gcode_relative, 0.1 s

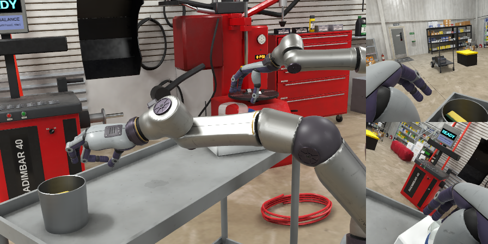R 436 -450 1231, 31 -6 -95, 77 -57 29, 84, tips 16 1 137, 27 101 138, 6 102 138, -16 102 134. L 751 161 1188, 52 -36 -78, -83 -45 -34, 72, tips 17 -7 137, 27 -95 138, 5 -95 138, -11 -31 88. Camera 316 987 1509, 23 -94 -25, -97 -23 -5

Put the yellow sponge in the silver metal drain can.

T1 G91 G1 X0.0 Y0.0 Z0.0 A0.0 B0.0 C0.0 S83.7
T2 G91 G1 X-7.5 Y3.8 Z3.2 A0.6 B0.6 C-0.3 S72.1
